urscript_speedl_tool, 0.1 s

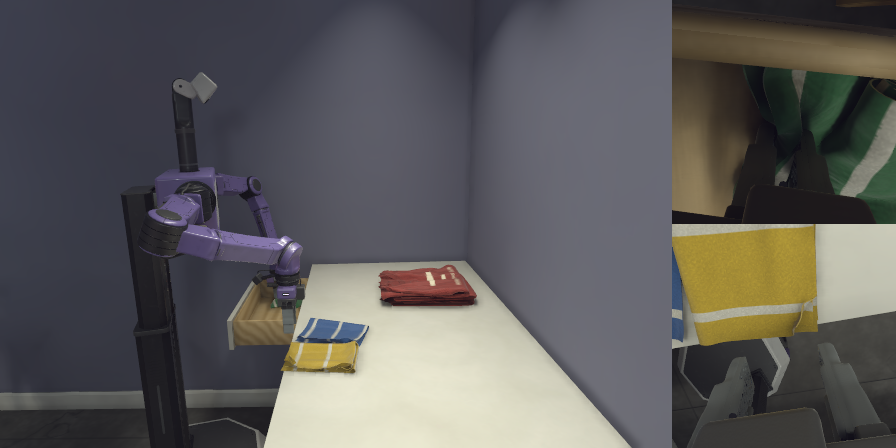R -148 533 1160, 0 100 0, -2 0 -100, 50. L -288 769 1943, 3 100 0, 99 -3 -11, 16. Base. Camera 1456, -1 21 98, 100 3 0

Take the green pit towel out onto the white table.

speedl(in_tool([0.000, 0.000, 0.000, 0.00, 0.00, 0.00]), a=5) # right
rq_move(118) # right
speedl(in_tool([-0.001, 0.021, -0.001, 0.01, 0.02, 0.03]), a=5) # left
rq_move(233) # left
set_base([0.000, 0.000, 0.00])
